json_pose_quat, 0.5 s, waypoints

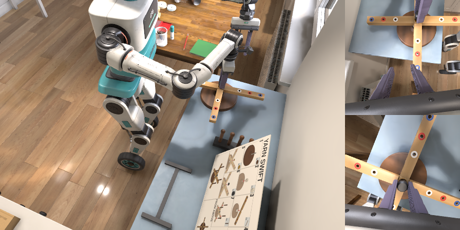R 496 -49 935, 0 0 -100, 16 -99 0, 29. L 558 149 974, 5 -36 -93, -99 -12 -1, 48. Base. Camera 437 -902 1810, -12 57 -81, 98 22 1
{"right": {"position": [0.496, -0.049, 0.935], "rotation": [0.002, -0.997, -0.082, 0.001], "gripper": 0.029}, "left": {"position": [0.558, 0.149, 0.974], "rotation": [0.120, 0.735, -0.653, 0.139], "gripper": 0.048}, "base": [0.000, 0.000, 0.000]}

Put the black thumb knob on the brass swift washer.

{"right": {"position": [0.496, -0.049, 0.936], "rotation": [0.001, -0.909, 0.417, 0.002], "gripper": 0.024}}
